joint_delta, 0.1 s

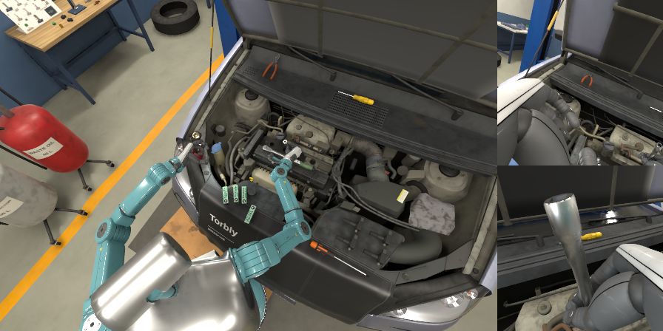R joints 14 45 2 84 -29 -50 133, 549 -655 944, 83 -30 -47, -15 -93 33, 0, tips 14 37 125, 17 47 124, 6 45 63. L joints 85 -1 -65 76 61 -40 80, 532 -236 1167, -21 -86 -46, -96 27 -7, 18, tips 18 -24 107, 17 -70 108, 7 -43 74. Torso joints 303. Base. Camera -35 -241 2006, 46 -13 -88, -38 -92 -7

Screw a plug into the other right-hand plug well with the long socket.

R653496430364572519394500t502514496i502491497m500500500 L500500500500500500500501t500500500i500500500m500499499 B500500500
